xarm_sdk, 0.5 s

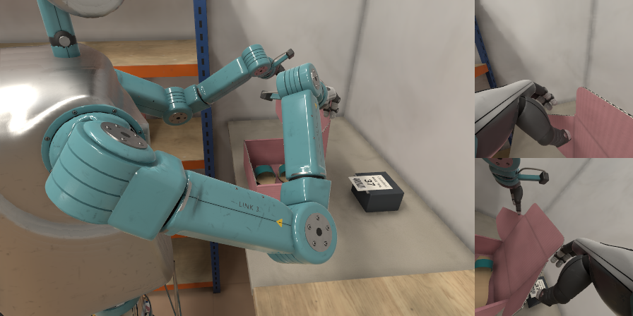R 568 -47 333, 33 13 -93, 87 33 36, 60, tips 15 9 124, 21 84 125, 4 84 125. L 683 242 331, 67 -12 -74, -36 -92 -18, 56, tips 15 -11 124, 22 -82 125, 4 -82 125. Base. Camera 39 -568 664, 41 75 -52, 88 -48 0
right.set_servo_cartesian([567.6, -47.3, 333.1, 158.9, -0.4, 110.9])
right.set_gripper_position(533)
right.move_thumb(15.3, 8.9, 124.1)
right.move_index(21.0, 84.0, 125.3)
right.move_middle(3.9, 84.2, 125.0)
left.set_servo_cartesian([683.1, 242.1, 331.3, -166.5, -40.7, -30.2])
left.set_gripper_position(498)
left.move_thumb(15.3, -10.8, 124.1)
left.move_index(21.5, -82.3, 124.9)
left.move_middle(3.9, -81.8, 124.9)
base.move(0.0, 0.0, 0.0)

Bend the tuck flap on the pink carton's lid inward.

right.set_servo_cartesian([570.7, -87.1, 337.9, 156.0, -19.0, 98.6])
right.move_thumb(15.1, 9.4, 124.1)
right.move_index(21.0, 84.3, 125.3)
right.move_middle(3.9, 84.6, 125.1)
left.set_servo_cartesian([668.4, 204.1, 363.2, -157.5, -30.7, -50.5])
left.set_gripper_position(501)
left.move_thumb(15.3, -10.9, 124.1)
left.move_index(21.3, -82.7, 125.1)
left.move_middle(3.9, -82.2, 125.0)
base.move(-0.1, 0.0, 0.0)
